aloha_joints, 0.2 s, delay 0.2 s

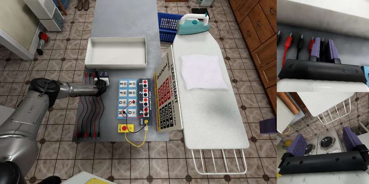R joints -13 116 11 131 108 -71 43, 355 -375 477, 0 0 -100, 0 -100 0, 94. L joints 49 38 -112 62 -26 -50 -39, 576 399 22, 85 27 -45, 31 -95 0, 18. Torso joints 626. Head 17 69. Camera 213 17 849, 35 11 -93, 30 -96 0
[0.858, 0.664, -1.946, 1.090, -0.454, -0.865, -0.689, 0.19, -0.223, 2.029, 0.194, 2.281, 1.888, -1.247, 0.753, 1.00, 0.626, 0.301, 1.201]

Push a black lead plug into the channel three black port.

[0.857, 0.664, -1.947, 1.090, -0.453, -0.865, -0.689, 0.00, -0.222, 2.028, 0.193, 2.281, 1.888, -1.248, 0.753, 1.00, 0.626, 0.303, 1.201]
